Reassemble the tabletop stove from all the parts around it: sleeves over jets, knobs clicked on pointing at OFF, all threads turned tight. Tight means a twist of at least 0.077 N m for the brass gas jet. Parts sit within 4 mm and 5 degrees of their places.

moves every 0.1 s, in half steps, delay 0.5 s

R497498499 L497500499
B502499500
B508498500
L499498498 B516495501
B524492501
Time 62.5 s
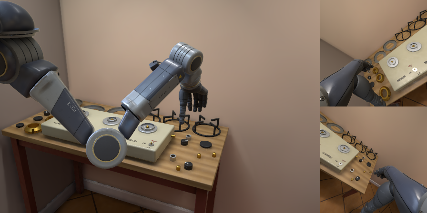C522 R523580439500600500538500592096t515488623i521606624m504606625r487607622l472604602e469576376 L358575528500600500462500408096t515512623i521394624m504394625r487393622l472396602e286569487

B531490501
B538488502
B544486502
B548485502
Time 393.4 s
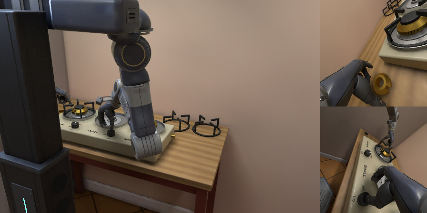C522 R441628509501600500427501569044t515517624i523577625m506577625r490540566l478539560e490602427 L355641594500600500413500451078t515513623i520394624m505447606r490460566l478461559e334566512

hold
hold
hold
R504480500500504500500t501498500i500502500m500502500 L501510497t500495501i500503501m500502500
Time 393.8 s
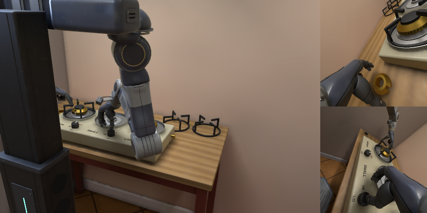C522 R441628509501600500427501569045t515517624i523577625m506577625r490540566l478539560e490602427 L355641594500600500413500451096t515513623i523394624m506397625r490460566l478461559e334566512

R514460503500508500500t501488500i500511500m500510500 L501522497t500490502i500509501m500505500
R541454518502512499500t500481500i500519500m500518500 L503526497m500505500
R570462537502516499500t500475499i500524499m500524500 L503526497i500506500m500505500
R586476546501516502500t500480498i500519499m500520500 L503524497m500505500
R590492549501514502500 L503524497t500498500i500502500m500501500
R590498551500514500500m500505500 L500520496t500490501i500505501m500504500r500500499l501500499
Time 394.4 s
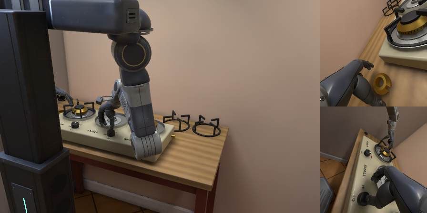C522 R441627510502600500428501569045t515517624i523577625m506577625r490540566l478539560e490602428 L355642594500600500413500451096t515512623i524395624m506394625r490460566l478461559e334566512

R590500549500516500500 L500514496t501500500i500499500m500502500r500500501l501500501
R590500549500516500500 L500506496t500502500i500498500
R592502548500516500500e543476522 Lr500500501l500500501
R592502548502514499500e544474524
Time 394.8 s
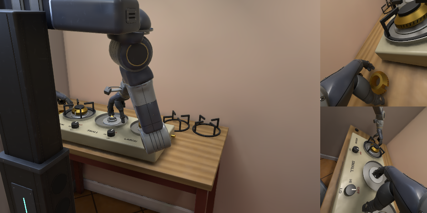C522 R454619517502600500436501577095t515492624i524602625m506601625r490540566l478539560e499600434 L355648594500600500413500452086t515503625i523404625m506401625r490460566l478461559e338568514

R592500548502514499500
R590500549501516502500
R590500549501516502500 L501498497
R590502549502516499500
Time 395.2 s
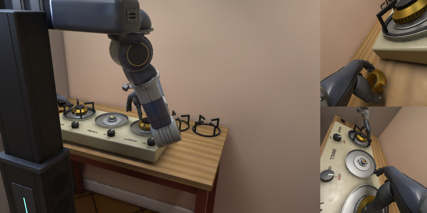C522 R473619528501600500445501583096t516488623i524606624m506606625r490540566l478539560e507597439 L355652594500600500413500451081t515500625i523405625m506403625r490460566l479461560e340569515

R590502549502514499500
R590504549502514499500
R587508548502516499500
R581522544502516499500
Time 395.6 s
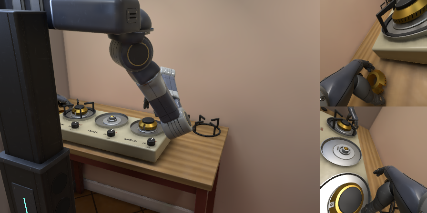C522 R491619538501600500453501588096t516487623i524606624m506606625r490540566l478539560e516591445 L355652594500600500413500451084t515502625i523404625m506403625r490460567l479461560e340569515

R573534538500516500500
R548540524500514500500e505484524
R523540508502510499500e499496509
R506526500
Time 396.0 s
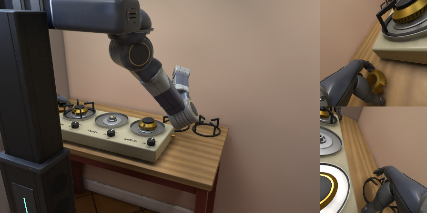C522 R510620550500600500463500593096t516487623i524606624m506606625r490540566l478539560e522585452 L355652594500600500413500451084t515502625i523404625m506403625r490460567l479461560e340569515

hold
hold
hold
hold
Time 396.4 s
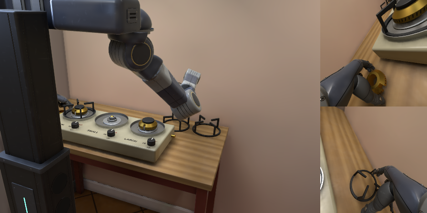C522 R527626559500600499475501597096t516487623i524606624m506606625r490540566l478539560e524580459 L355652594500600500413500451084t515502625i523404625m506403625r490460567l479461560e340569515

hold
hold
R499498498
hold
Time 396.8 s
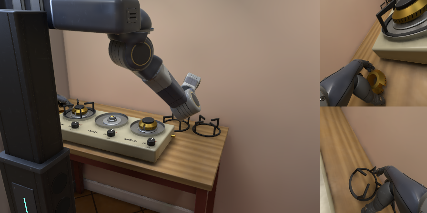C522 R528630560500600500478500597096t516487623i524606624m506606625r490540566l478539560e523580459 L355652594500600500413500451084t515502625i523404625m506403625r490460567l479461560e340569515

R499498498
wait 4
Lt500496500i500505500m500505500
hold
Li500505500m500505500
Lt500497500i500505500m500505500
Lt500497500i500505500m500505500
Lt500497500i500505500m500505500
Lt500497500i500505500m500505500
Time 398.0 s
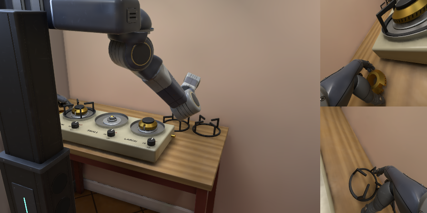C522 R528630560500600500477500597096t516487623i524606624m506606625r490540566l478539560e523580459 L355652594500600500413500451082t515502625i523405625m506404625r490460567l479461560e340569515

Lt500502500i500501500m500505500
Lt500498500i500501500m500501500
Lt500488500i500505500m500503499r500500498l500500498
Lt501479499i500509500m500506499r500500497
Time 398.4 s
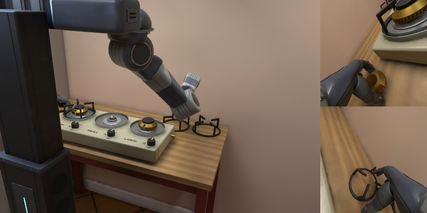C522 R528630560500600500477500597096t516487623i524606624m506606625r490540566l478539560e523580459 L355652594500600500413500451070t515497625i523412625m506412625r490460567l479461560e340569515

Lt501479499i499510500m500509499l501500497
L501496497t501479499i499512500m500511499r500500497
L501494497i499513499r500500497l501499497
L501480497m500511498r500500497
L501458497i499512499r500500497l500500498
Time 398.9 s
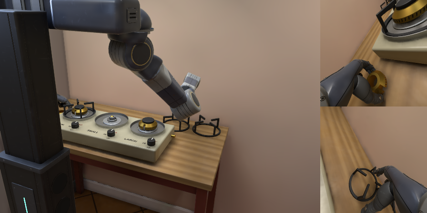C522 R528630560500600500478500597096t516487623i524606624m506606625r490540566l478539560e523580459 L355652594500600500413500451068t515497625i524414625m506414625r490460566l479461559e340569515

L499434498502498499500r500500497l500500498
L499410496500496500500e450468476
L504394494500496500500t502478498i499511499r500499497l500499498e448458477
L513392489500496500500e455460479
